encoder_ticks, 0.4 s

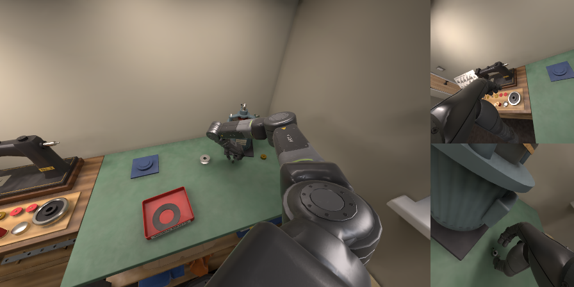R joints 73 58 -99 68 -111 95 -32, 405 -544 40, 0 0 -100, -68 -73 0, 31, tips 15 24 124, 24 70 125, 7 70 125, -10 40 66, -22 39 59. L joints 111 37 -85 95 -103 86 -122, 531 146 418, 0 0 -100, -100 0 0, 96, tips 15 12 123, 21 -106 124, 4 -106 125, -13 -107 122, -28 -104 102. Torso joints 349. Base. Head -44 40. Camera 58 -61 650, 54 -53 -65, -69 -72 1
2874,2708,923,2827,788,3130,1684,31,15,24,124,24,70,125,7,70,125,-10,40,66,-22,39,59,3314,2474,1077,3130,873,3026,656,96,15,12,123,21,-106,124,4,-106,125,-13,-107,122,-28,-104,102,349,0,0,2048,1548,2507

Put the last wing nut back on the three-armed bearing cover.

2871,2706,923,2821,786,3125,1683,32,15,24,124,24,70,125,7,70,125,-10,40,66,-21,39,59,3314,2474,1077,3130,873,3026,656,96,15,12,123,21,-106,124,4,-106,125,-13,-107,122,-28,-104,102,349,0,0,2048,1548,2506
